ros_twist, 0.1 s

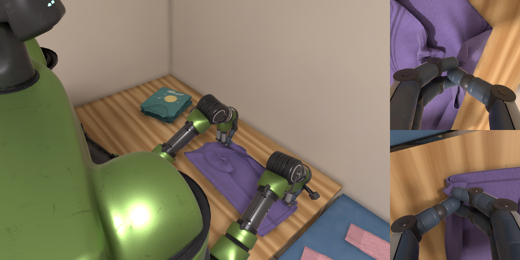R 666 -153 42, 17 -2 -98, -98 11 -17, 0, tips 0 -3 140, 12 5 144, -12 5 144. L 673 156 82, 23 2 -97, 97 8 23, 0, tips 0 -1 139, 12 -5 144, -12 -1 143. Base. Camera -9 -394 819, 53 57 -63, 76 -65 5

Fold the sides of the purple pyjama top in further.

right_twist: {linear: {x: -0.023, y: 0.001, z: -0.014}, angular: {x: 0.00, y: -0.06, z: 0.00}}
right_gripper: {position: 0.000}
right_thumb: {thumb_x: 0.000, thumb_y: 0.000, thumb_z: 0.000}
right_index: {index_x: 0.000, index_y: 0.000, index_z: 0.000}
right_middle: {middle_x: 0.000, middle_y: 0.000, middle_z: 0.000}
left_twist: {linear: {x: -0.062, y: 0.010, z: -0.015}, angular: {x: 0.00, y: -0.16, z: 0.08}}
left_gripper: {position: 0.000}
left_thumb: {thumb_x: 0.000, thumb_y: 0.000, thumb_z: 0.000}
left_index: {index_x: 0.000, index_y: 0.000, index_z: 0.000}
left_middle: {middle_x: 0.000, middle_y: 0.000, middle_z: 0.000}
cmd_vel: {linear: {x: 0.000, y: 0.000}, angular: {z: 0.00}}
